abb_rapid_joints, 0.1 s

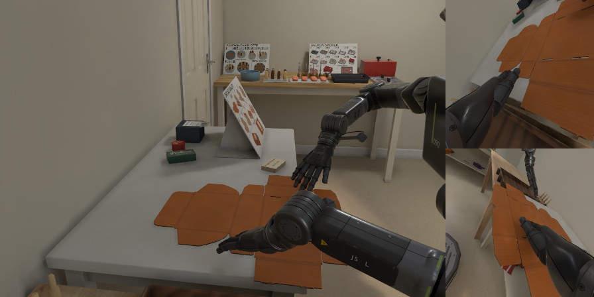R joints 56 73 -72 131 74 -37 -3, 357 -165 817, 4 15 -99, 52 84 15, 26, tips 56 104 75, 27 141 100, 5 149 107, -17 145 98, -40 123 85. L joints 53 59 -49 98 81 -59 -16, 518 269 826, 0 -3 -100, -72 69 -2, 27, tips 56 -104 75, 27 -143 97, 5 -149 107, -18 -145 97, -40 -123 85. Torso joints 233. Base. Camera 500 881 1330, 15 -93 -35, -99 -15 -1
T_ROB_R: MoveAbsJ [56.3,73.1,-72.0,130.6,73.7,-36.6,-3.1], vmax, fine, tool0;
T_ROB_R: g_MoveTo 26.2;
T_ROB_R: Set_thumb [55.6,103.9,74.6];
T_ROB_R: Set_index [26.6,140.8,100.4];
T_ROB_R: Set_middle [4.8,149.2,107.2];
T_ROB_R: Set_ring [-17.4,145.1,97.6];
T_ROB_R: Set_little [-39.9,122.7,84.9];
T_ROB_L: MoveAbsJ [53.5,58.7,-49.1,97.6,81.1,-58.8,-15.6], vmax, fine, tool0;
T_ROB_L: g_MoveTo 27.2;
T_ROB_L: Set_thumb [55.6,-103.9,74.6];
T_ROB_L: Set_index [26.5,-143.0,97.1];
T_ROB_L: Set_middle [4.9,-149.2,107.2];
T_ROB_L: Set_ring [-17.7,-144.6,97.2];
T_ROB_L: Set_little [-39.9,-122.7,85.0];
Set_torso [232.8];
Set_base [0.0,0.0,0.0];

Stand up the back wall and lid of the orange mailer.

T_ROB_R: MoveAbsJ [53.6,73.6,-74.0,130.3,83.3,-30.3,-20.7], vmax, fine, tool0;
T_ROB_R: Set_thumb [55.6,103.9,74.5];
T_ROB_R: Set_index [27.0,143.7,96.7];
T_ROB_R: Set_middle [4.9,152.2,103.1];
T_ROB_R: Set_ring [-17.4,145.3,97.3];
T_ROB_R: Set_little [-39.7,122.9,85.1];
T_ROB_L: MoveAbsJ [53.2,56.8,-47.4,90.1,88.8,-58.3,-30.3], vmax, fine, tool0;
T_ROB_L: g_MoveTo 26.8;
T_ROB_L: Set_thumb [55.6,-104.0,74.5];
T_ROB_L: Set_index [26.5,-143.1,97.0];
T_ROB_L: Set_middle [4.8,-152.3,102.9];
T_ROB_L: Set_ring [-18.0,-145.3,97.3];
T_ROB_L: Set_little [-39.7,-122.9,85.1];
Set_base [-0.1,0.1,0.0];
